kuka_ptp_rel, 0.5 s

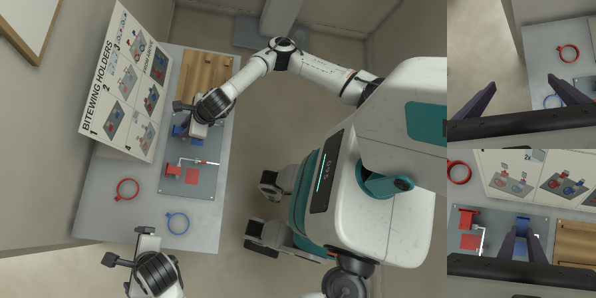R joints 69 24 -68 98 -124 93 54, 538 -68 63, 33 7 -94, 20 -98 0, 25. L joints 64 58 -47 106 -115 100 49, 524 342 134, 34 7 -94, 21 -98 0, 128. Torso joints 362. Base. Camera 406 229 960, -2 -30 -95, -94 -32 11

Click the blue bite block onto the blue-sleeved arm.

R: PTP_REL {A1 -0.53, A2 0.13, A3 -0.34, A4 -0.05, A5 -0.45, A6 -0.60, A7 -0.01}
R: GRIP(0.2)
L: PTP_REL {A1 0.01, A2 -0.04, A3 -0.02, A4 -0.08, A5 -0.02, A6 -0.01, A7 -0.03}
